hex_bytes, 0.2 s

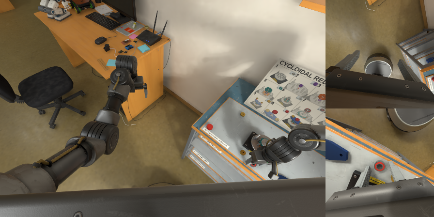R 442 741 175, 0 100 0, -100 0 5, 52. L -150 620 494, 0 100 0, 100 0 5, 110. Base. Camera 769, 0 83 55, 100 0 0

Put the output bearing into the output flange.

8007FB832800800800881800800800800800800000800800800
